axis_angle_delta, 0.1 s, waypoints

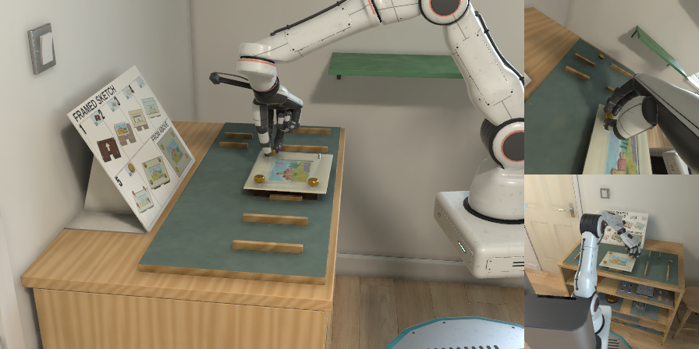R 590 -224 73, 0 0 -100, -42 -91 0, 12, tips 21 51 175, 34 83 177, 8 87 179, -14 61 80, -31 59 72. Base. Camera 709 1332 664, -6 -92 -39, -100 7 -1

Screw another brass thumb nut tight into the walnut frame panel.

position: -0.2 0.1 0.2; rotation: 0.48 0.66 -0.58 0.3; gripper: 0.0; thumb: 0.0 -0.1 0.0; index: 0.0 0.1 0.0; middle: -0.1 0.0 0.0; ring: 0.0 -0.1 0.0; little: 0.1 0.0 0.0
base: 0.0 0.0 0.0
